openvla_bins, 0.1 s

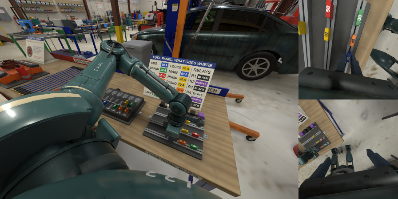R 395 8 64, 0 77 64, 73 44 -52, 110. L 104 175 474, 0 76 64, -42 58 -70, 16. Base. Head 43 40. Camera 487, 0 -77 -64

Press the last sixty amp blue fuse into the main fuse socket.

128 128 128 128 128 128 255 128 128 128 128 128 128 37 128 128 128 128 128
